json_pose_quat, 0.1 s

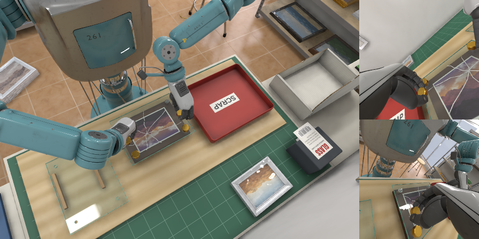R 483 -103 93, 0 -1 -100, -54 84 -1, 16, tips 16 30 124, 24 61 125, 6 62 125. L 481 95 93, -1 1 -100, -99 -11 1, 17, tips 14 -30 124, 24 -60 125, 6 -62 125. Base. Camera 770 -130 768, -35 28 -89, 51 86 6
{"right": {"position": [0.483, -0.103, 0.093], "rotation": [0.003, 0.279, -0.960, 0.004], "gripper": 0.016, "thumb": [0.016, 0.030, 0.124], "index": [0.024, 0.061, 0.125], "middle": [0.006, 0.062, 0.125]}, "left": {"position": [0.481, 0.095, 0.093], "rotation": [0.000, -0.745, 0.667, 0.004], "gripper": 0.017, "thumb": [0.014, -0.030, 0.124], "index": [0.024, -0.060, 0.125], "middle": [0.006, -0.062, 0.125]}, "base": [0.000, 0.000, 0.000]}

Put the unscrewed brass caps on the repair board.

{"right": {"position": [0.520, -0.105, 0.093], "rotation": [-0.001, 0.060, -0.998, 0.005], "gripper": 0.001, "thumb": [0.017, 0.047, 0.119], "index": [0.023, 0.053, 0.123], "middle": [0.007, 0.054, 0.122]}, "left": {"position": [0.518, 0.096, 0.093], "rotation": [0.001, -0.661, 0.750, 0.004], "gripper": 0.002, "thumb": [0.017, -0.046, 0.119], "index": [0.022, -0.053, 0.122], "middle": [0.006, -0.056, 0.122]}}
